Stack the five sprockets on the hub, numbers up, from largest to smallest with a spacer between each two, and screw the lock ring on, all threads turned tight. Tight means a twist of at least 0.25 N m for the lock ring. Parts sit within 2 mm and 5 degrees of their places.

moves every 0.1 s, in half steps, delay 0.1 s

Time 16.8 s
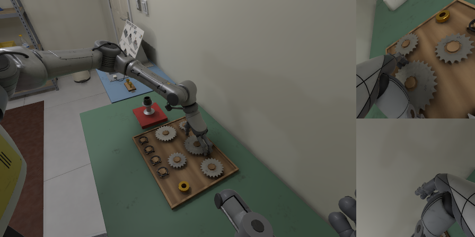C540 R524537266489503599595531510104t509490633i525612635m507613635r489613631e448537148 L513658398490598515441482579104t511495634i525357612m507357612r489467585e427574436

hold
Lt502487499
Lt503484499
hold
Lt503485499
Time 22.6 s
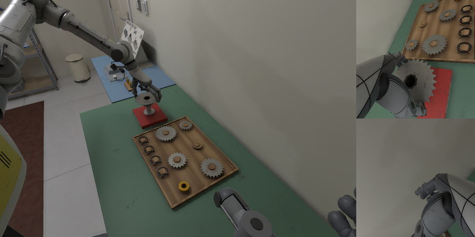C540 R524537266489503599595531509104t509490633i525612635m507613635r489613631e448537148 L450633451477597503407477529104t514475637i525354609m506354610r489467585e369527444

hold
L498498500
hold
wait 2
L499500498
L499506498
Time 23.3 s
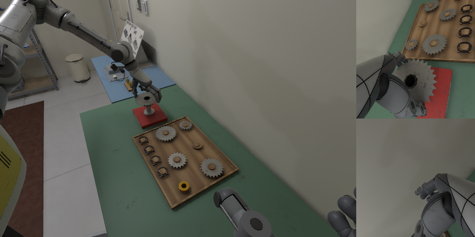C540 R524537266489503599595531509104t509490633i525612635m507613635r489613631e448537148 L450634452477597503407477529104t514475637i525354609m507354610r489467585e369528444

L499510498
L499510498
L499508498
L498508500
L498508500
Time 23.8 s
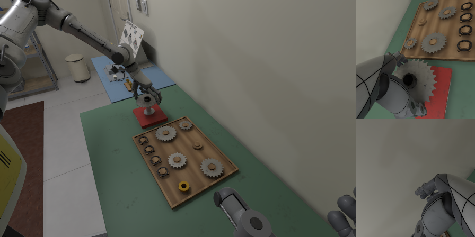C540 R524537266489503599595531509104t509490633i525612635m507613635r489613631e448537148 L450637451477597503407477529104t514475637i525354609m507354610r489467585e370529444

L498508500
hold
hold
L499496498
hold
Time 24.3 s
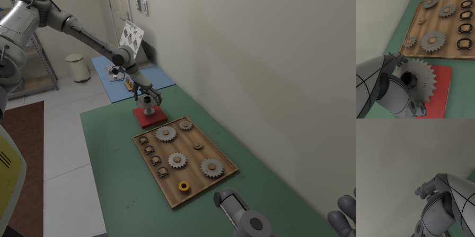C540 R524537266489503599595531509104t509490633i525612635m507613635r489613631e448537148 L450638452477597503407477529104t514475637i525354609m507354610r489467585e370530445

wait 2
Lt498512498i500500501m500500501
Lt497517498i500500501m500500501
Lt496524498i500501500m500501500
Lt497520498i500501500m500500499
L498500500t498512498
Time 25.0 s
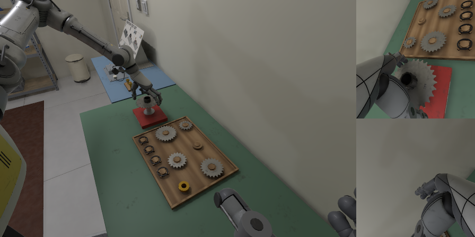C540 R524537266489503599595531509104t509490633i525612635m507613635r489613631e448537148 L450638451477597503407477529104t512490635i525353609m507353611r489467585e370530445

Lt499504499
Lt500500499
Lm500501501
Lt500499500
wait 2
L503498497
L510494494
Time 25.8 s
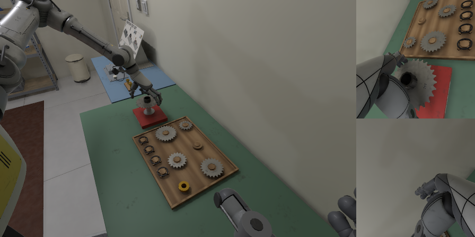C540 R524537266489503599595531509104t509490633i525612635m507613635r489613631e448537148 L450638451477597503407477529104t510501633i525354609m507353610r489467585e370531445

L507480496
L502466499t500498500
L498454500
L499452498t500497500
L499466498t501496501
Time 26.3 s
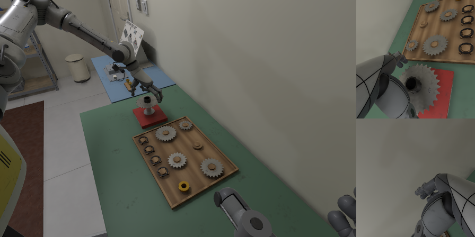C540 R524537266489503599595531509104t509490633i525612635m507613635r489613631e448537148 L451634451477597503407477529104t510500633i525354609m507354611r489467585e369528444

hold
hold
hold
hold
hold
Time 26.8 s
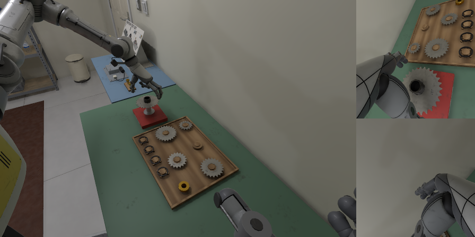C540 R524537266489503599595531509104t509490633i525612635m507613635r489613631e448537148 L452629451477597503407477529104t511496634i525354609m507354611r489467585e368526443

Lt500501500i500504505m500502502r500500499
Lt499505500i500512513m500509509r500499497
Lt498510500i501521520m500520518r500496493
Lt498512499i500530521m500523519r501494492
Lt499509499i500520512m500523515r500493493
Lt499505499i500514506m500516508
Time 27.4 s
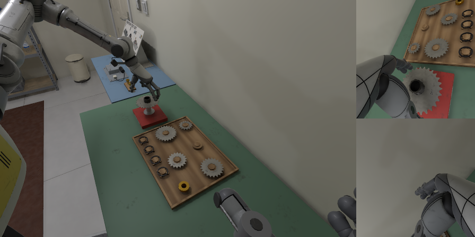C540 R524537266489503599595531509104t509490633i525612635m507613635r489613631e448537148 L451629451477597503407477529104t509505634i526374629m507371627r489463577e368526443

Lr500497497
Lr500498497
hold
Lr500499499
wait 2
Le500508502
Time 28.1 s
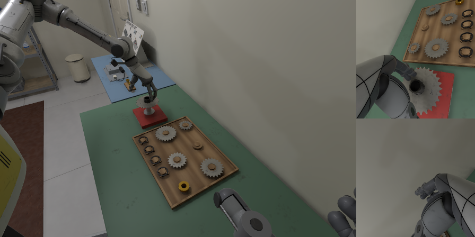C540 R524537266489503599595531509104t509490633i525612635m507613635r489613631e448537148 L451629451477597503407477529104t509510633i526388635m507387635r489457571e368526443

hold
Le495516503
hold
Le493518503
hold
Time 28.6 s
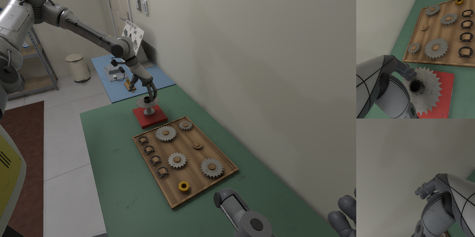C540 R524537266489503599595531510104t509490633i525612635m507613635r489613631e448537148 L451629451477597503407477529104t509510633i526388635m507387635r489457571e367528443

Le489524504
hold
L496500499e483534504
Le483540504
Le474554504
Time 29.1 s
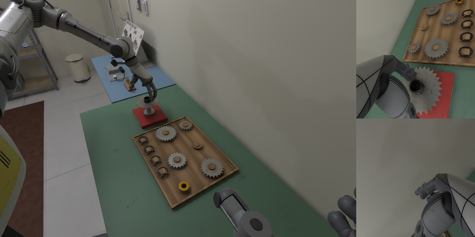C540 R524537266489503599595531510104t509490633i525612635m507613635r489613631e448537148 L452628451477597503407477529104t509510633i526388635m507387635r489457571e365532444

Le472564504
L497496497502500499500t501495501i500505501m500503500e473558502
L496492493505504495500t501492501i500509501m500506500
L497488485511506490500t502489501i500511501m500509500
L497488477516510485500t502489500i500510500m500510500
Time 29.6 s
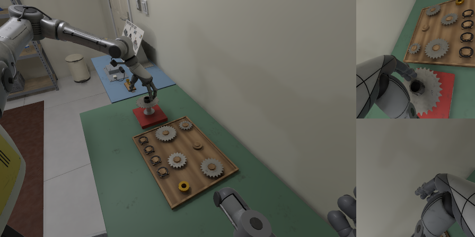C540 R524537266489503599595531510104t509490633i525612635m507613635r489613631e448537148 L451628451479598505407478529097t509505634i526393636m507390635r489457571e358543444

L497490469521512482500t502490500i500510500m500511500
L496494466523514479500t502491500i500510500m500511500
L496496464526516477500t502491500i500510500m500511500
L497498462526518477500t502490500i500510500m500511500
L497498458523520479500t501496500i500499500m500507500
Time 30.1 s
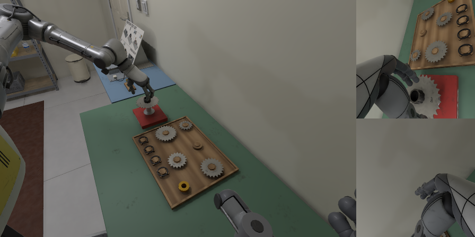C540 R524537266489503599595531510104t509490633i525612635m507613635r489613631e448537148 L452626444496597524408487536065t512490634i526409636m507407635r489457571e349543442

L499500451521524480500t500494499i500503499m500504499r500500499e466544486
L501504445516528483500t500502500m500501500r499500500e478530489
L501508436511532488500t500499500i500505500m500503500r500500501e492510498
L503510433504536493500t500497500i500502500m500502500r500500501e512490503
L504516429499538498500t501483498i499506500m500507499r500500498
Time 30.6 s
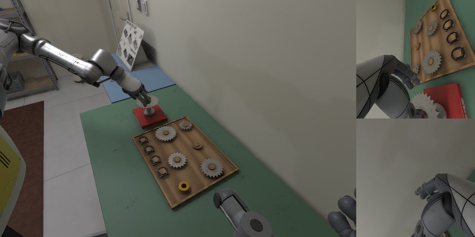C540 R524537266489503599595531510104t509490633i525612635m507613635r489613631e448537148 L453626434517591538415494552053t513484634i526415635m506414635r489457571e341553439

L506518432493536503500t500499500i500501500m500501500r500500499
L504522437488534509500t500502500
L506524448480530514500t499507501r500500501e587428523
L505522460477522517500e582454517
L505522468477518521500e560502516
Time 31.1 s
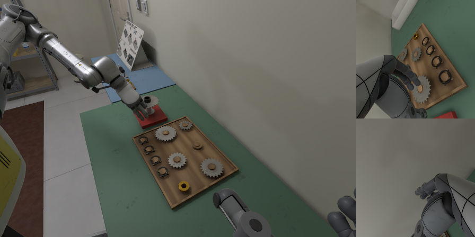C540 R524537266489503599595531509104t509490633i525612635m507613635r489613631e448537148 L455631416526593528436495576046t514480634i526418635m506418635r489457571e354542443

L503526468476518523500e540548515
L503532462474518523500e530586513
L505542462476516523500
L506546466481512520500
L504546474487508513500
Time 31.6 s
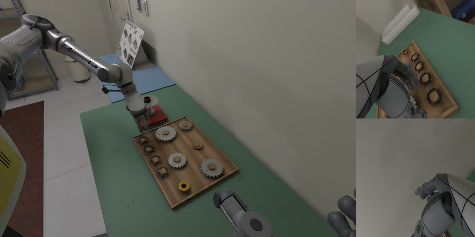C540 R524537266489503599595531509104t509490633i525612635m507613635r489613631e448537148 L456640406511599505449501586048t513481634i526417635m506417635r489457571e364554446

L502540482492504508500
L498524489
hold
L498498500
hold
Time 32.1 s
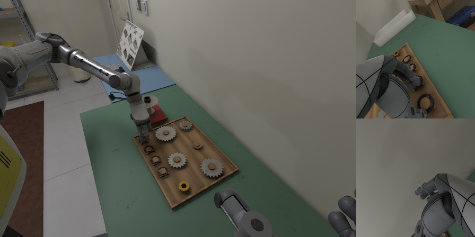C540 R524537266489503599595531509104t509490633i525612635m507613635r489613631e448537148 L456649401502600496454504589048t513481634i526417635m506417635r489457571e368567446

hold
L500512502
L500526502
L498530500
L498526500
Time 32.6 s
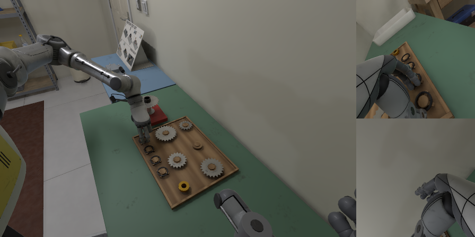C540 R524537266489503599595531509104t509490633i525612635m507613635r489613631e448537148 L457653401502600496454504589048t513481634i526417635m506417635r489457571e368569445

L498520500
L498514500
L498506500
L498502500
L498500500
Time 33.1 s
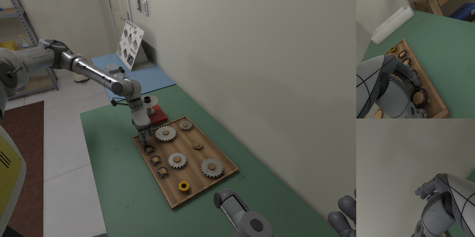C540 R524537266489503599595531509104t509490633i525612635m507613635r489613631e448537148 L456657401502600496454504589048t513481634i526417635m506417635r489457571e369573445

hold
L498500500
hold
Lt500497500i500502500m500501500
Lt501494500i500505500m500505500
Li500505500
Lt501495500i500505500m500505500
Lt501495500i500505500m500505500
Lt500500499i500505500m500505500
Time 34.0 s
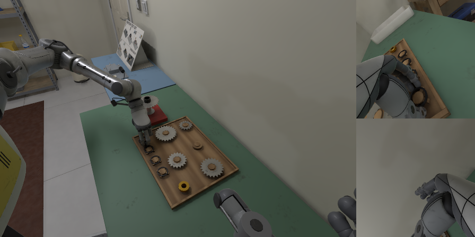C540 R524537266489503599595531510104t509490633i525612635m507613635r489613631e448537148 L456657401502600496454504589039t514477634i526422635m506422635r489457571e369573445

Lt500498500i500501500m501500500
Lt500496499i500501499m500500499r500500498
Lr500500497
L498496500t501494499i499502499m500502499
L498490500m500502500r500499498
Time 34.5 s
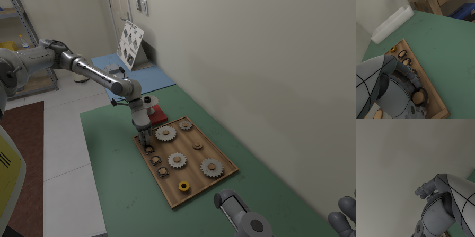C540 R524537266489503599595531510104t509490633i525612635m507613635r489613631e448537148 L456657401502600496454504589038t514478634i526424635m507423635r489457570e369573445

L498484500
L498480500
L498476500
L498474500
L498482500
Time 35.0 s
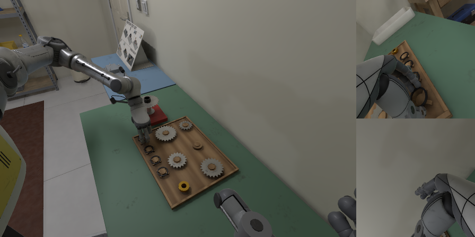C540 R524537266489503599595531510104t509490633i525612635m507613635r489613631e448537148 L456653401502600496454504589037t514477634i525423635m507423635r489456567e368570445

hold
hold
hold
L499478504
L500454510500498500500
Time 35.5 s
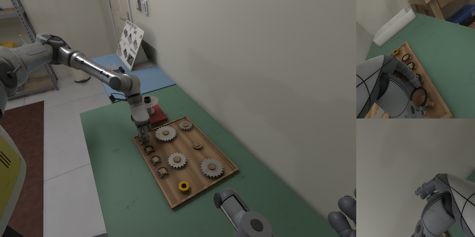C540 R524537266489503599595531509104t509490633i525612635m507613635r489613631e448537148 L456651401502600496454504589037t514477634i525423635m507423635r489456567e368569445

L500434525500494500500
L499426539500488500500
L498422559500482498500
L499426574500476498500
L499438590500468498500e488402491
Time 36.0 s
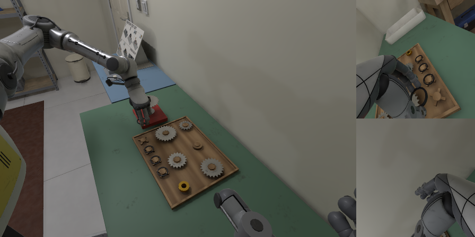C540 R524537266489503599595531510104t509490633i525612635m507613635r489613631e448537148 L457633411503600497445504583037t514477634i525423635m507423635r489456567e365552446

L501452599502464499500e499406487
L500468603502462499500
L501482601502462499500t500496500i500502500r500500499
L499496592502464499500
L499508582502468500500
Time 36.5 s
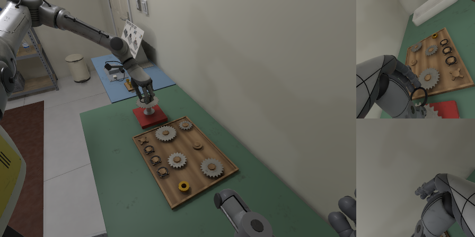C540 R524537266489503599595531509104t509490633i525612635m507613635r489613631e448537148 L458624437505600499421505561037t514477634i525423635m507423635r489456567e364530443

L498520561502476500500
L497526540502484500500
L497520520502492499500
hold
hold
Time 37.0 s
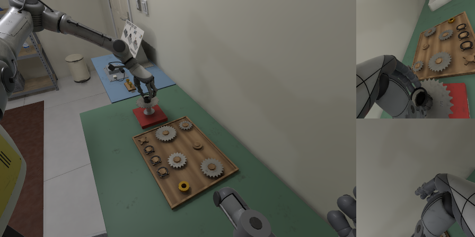C540 R524537266489503599595531509104t509490633i525612635m507613635r489613631e448537148 L458629449505600500413504548037t514477634i526423635m507423635r489456567e363535444

L497498497502500500500
hold
hold
L498502500
L498506500500498500500
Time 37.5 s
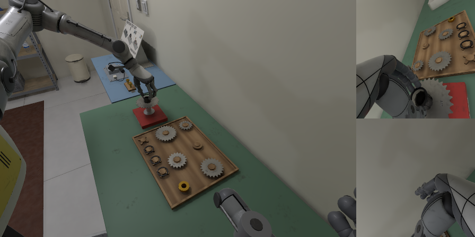C540 R524537266489503599595531509104t509490633i525612635m507613635r489613631e448537148 L458629449505600502412504548037t514477634i526423635m507423635r489456567e363534444

L498508500
L499508498
hold
L499500498
hold
